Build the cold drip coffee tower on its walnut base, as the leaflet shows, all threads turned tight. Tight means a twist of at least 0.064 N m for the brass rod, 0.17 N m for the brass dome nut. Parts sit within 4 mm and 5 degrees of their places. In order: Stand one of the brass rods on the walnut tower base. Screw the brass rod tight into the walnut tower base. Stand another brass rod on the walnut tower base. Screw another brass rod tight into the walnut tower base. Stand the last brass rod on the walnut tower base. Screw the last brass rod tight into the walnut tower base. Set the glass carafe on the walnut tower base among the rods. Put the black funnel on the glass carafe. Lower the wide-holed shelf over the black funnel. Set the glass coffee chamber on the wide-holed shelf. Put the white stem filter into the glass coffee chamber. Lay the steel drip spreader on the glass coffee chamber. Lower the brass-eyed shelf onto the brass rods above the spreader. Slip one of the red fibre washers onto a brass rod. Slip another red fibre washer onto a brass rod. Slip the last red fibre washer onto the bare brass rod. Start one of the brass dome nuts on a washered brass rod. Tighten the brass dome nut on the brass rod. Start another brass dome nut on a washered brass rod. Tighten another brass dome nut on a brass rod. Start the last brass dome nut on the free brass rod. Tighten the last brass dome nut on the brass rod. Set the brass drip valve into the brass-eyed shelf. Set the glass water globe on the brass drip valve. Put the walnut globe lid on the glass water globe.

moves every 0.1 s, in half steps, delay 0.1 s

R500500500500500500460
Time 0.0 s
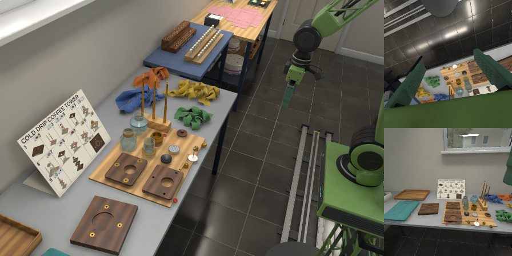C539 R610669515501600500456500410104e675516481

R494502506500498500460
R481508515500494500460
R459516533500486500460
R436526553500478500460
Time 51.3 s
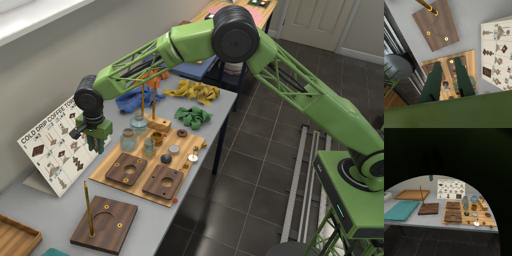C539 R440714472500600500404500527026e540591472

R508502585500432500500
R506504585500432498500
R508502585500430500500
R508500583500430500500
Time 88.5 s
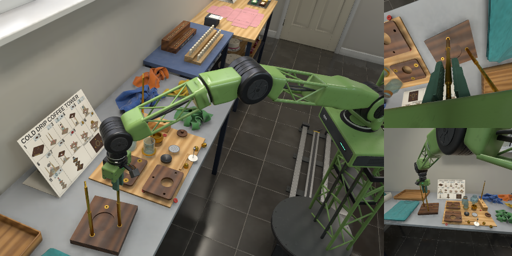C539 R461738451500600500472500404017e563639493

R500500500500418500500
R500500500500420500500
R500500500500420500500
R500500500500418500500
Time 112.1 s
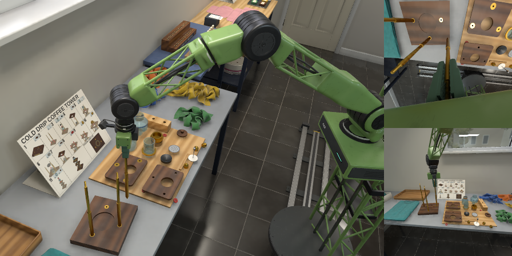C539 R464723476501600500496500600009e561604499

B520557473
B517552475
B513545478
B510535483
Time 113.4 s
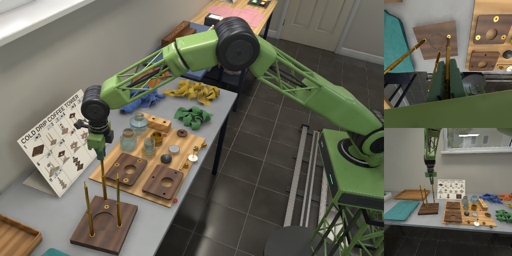C539 R444723470501600500509500600009e544604483

R502530506
R502544506
R502546504500500502500
R502538502
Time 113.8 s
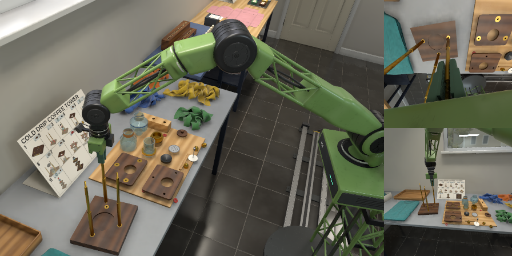C539 R444729471500600500509500600009e542607483

R502528500
R500516500
R500516500
hold
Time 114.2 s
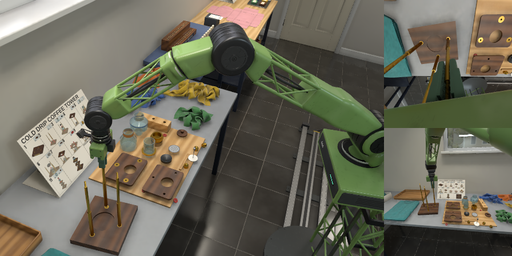C539 R444734472499600500509500600009e541609483

hold
R502504500
R500494500
R500482500
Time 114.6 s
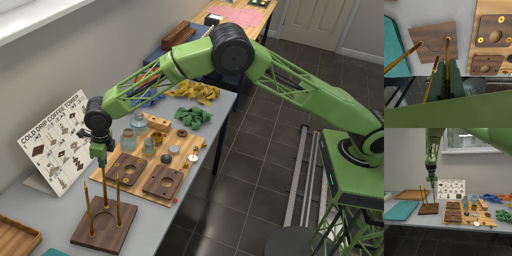C539 R444734472499600500509500600009e541609483

R500474500
R502480500
R500492500
hold
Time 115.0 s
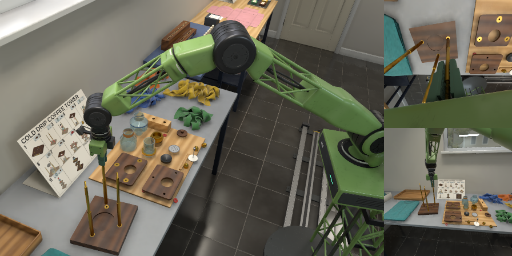C539 R444731472500600500509500600009e542607483

hold
hold
hold
R500510500
R502520500
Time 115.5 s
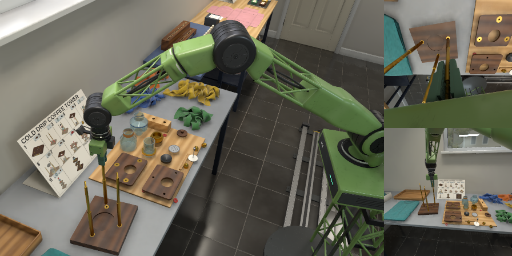C539 R444731472500600500509500600009e542607483

R502524500
R500518500
R500512500
R500508500
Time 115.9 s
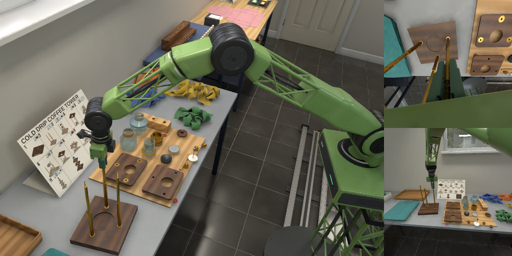C539 R444735472500600500509500600009e541609483

hold
hold
R500500500500534500500
R500500500500568500500
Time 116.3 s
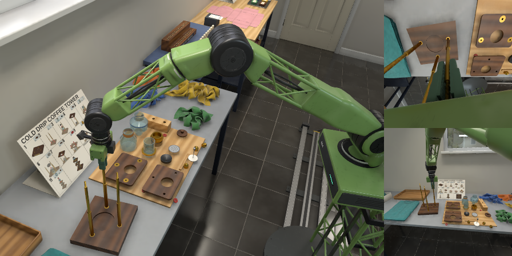C539 R444736472500600500509500600009e541610483

R500500500500580500500
R500502500500582500500
R500500500498582500500
R500500500498582500500
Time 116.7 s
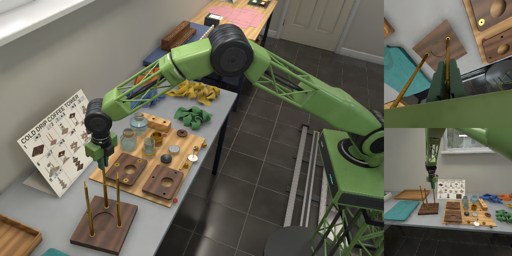C539 R444736472500600500560500580009e541610483

R500500500500582500500
R500502500498582500500
R500500500498580500500
R500500500498580500500
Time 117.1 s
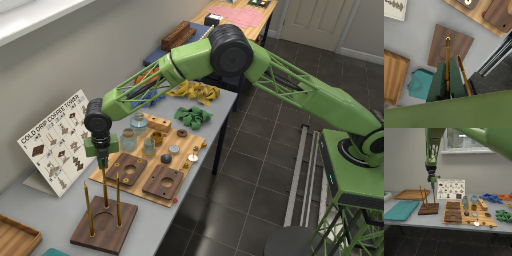C539 R444736472500600500595500530009e541610483

R500500500498582500500
R500502500498582500500
R500500500498582500500
R500500500498582500500
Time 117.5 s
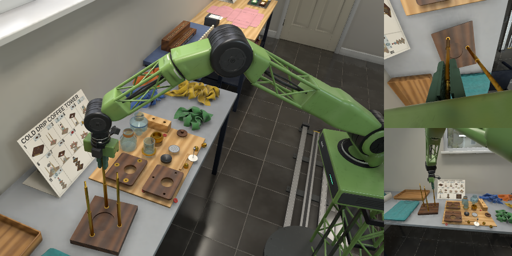C539 R444737472500600500597500477009e541610483

R500500500500582500500
R500502500500580500500
R500500500498580500500
R502500500500582500500
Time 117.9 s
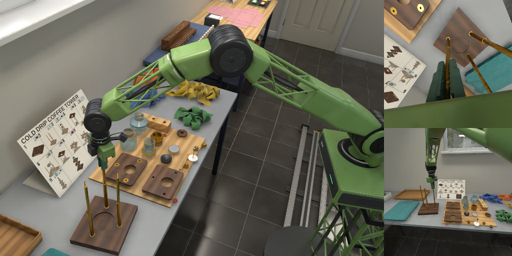C539 R444737472500600500566500425009e541610483

R502500500500582500500
R500502500500582500500
R500500500500582500500
R502500500500582500500
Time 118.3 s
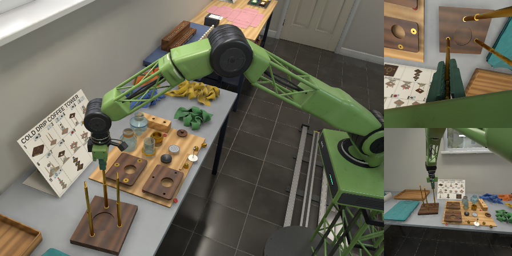C539 R444737472500600500502500400009e541610483

R502500500500580500500
R500502500500580500500
R500500500500582500500
R500500500500582500500
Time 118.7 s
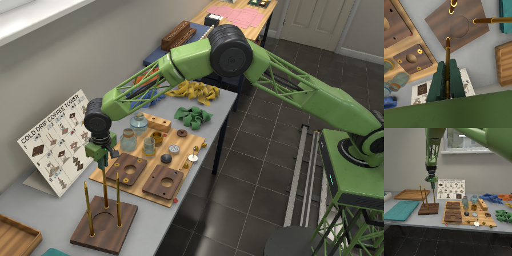C539 R444737472500600500451500413009e541610483

R500500500500582500500
R500502500500582500500
R500500500500582500500
R500500500500580500500
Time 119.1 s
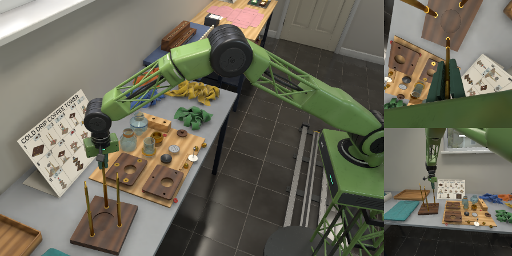C539 R444737472500600500406500465009e541610483

R500500500500580500500
R500502500500582500500
R500502500500582500500
R500500500500582500500
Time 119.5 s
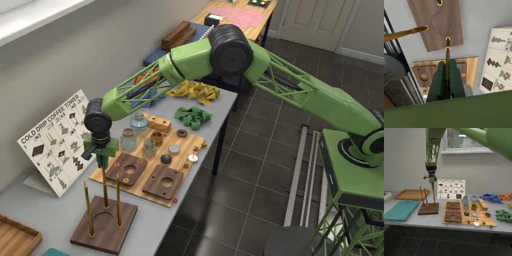C539 R444737472500600500403500525009e541610483

R500500500500582500500
R500502500500582500500
R500502500500580500500
R500500500500576500500
